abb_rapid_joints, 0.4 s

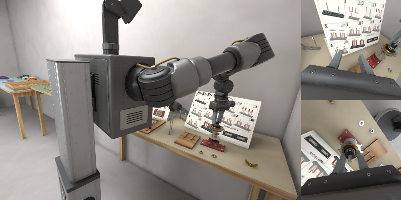R joints 112 24 -126 91 -63 20 82, 575 -241 159, 0 0 -100, -96 28 0, 34. L joints 41 13 -50 115 -39 -72 -105, 574 -23 161, 76 -42 -49, -48 -88 0, 50. Torso joints 774. Base. Camera -235 -571 488, 64 72 -27, 76 -65 5
T_ROB_R: MoveAbsJ [112.3,24.2,-125.6,91.2,-63.4,19.9,81.7], vmax, fine, tool0;
T_ROB_R: g_MoveTo 33.5;
T_ROB_L: MoveAbsJ [41.3,13.0,-49.6,114.8,-39.2,-71.5,-105.2], vmax, fine, tool0;
T_ROB_L: g_MoveTo 49.8;
Set_torso [774.1];
Set_base [0.0,0.0,0.0];

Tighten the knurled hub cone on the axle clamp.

T_ROB_R: MoveAbsJ [112.9,23.9,-126.5,91.2,-62.8,20.3,28.4], vmax, fine, tool0;
T_ROB_L: MoveAbsJ [41.2,12.7,-49.0,114.8,-40.1,-71.6,-105.0], vmax, fine, tool0;
Set_torso [772.9];
